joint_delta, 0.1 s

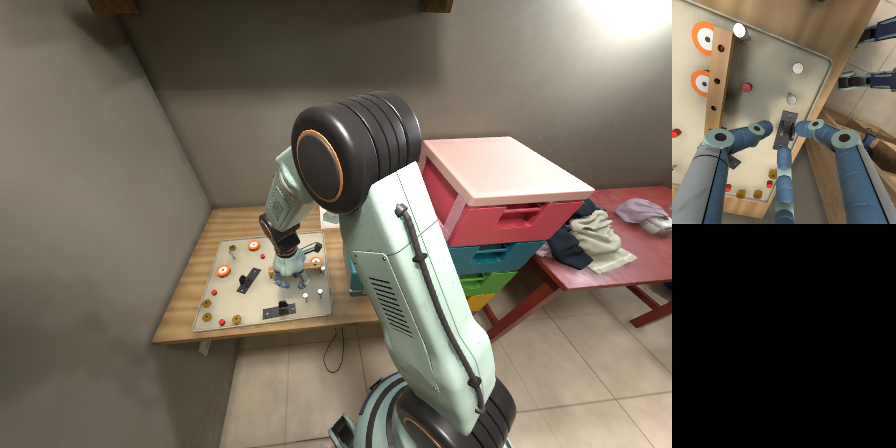R joints -4 23 114 -1 36 -134, 424 32 138, -2 0 -100, -76 65 1, 30, tips 0 -23 147, 20 12 147, -20 12 147. Torso joints 282. Base. Camera 38 160 757, 58 -44 -69, -60 -80 0

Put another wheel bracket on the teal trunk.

R458545487494457438501t500500500i500500500m500500500
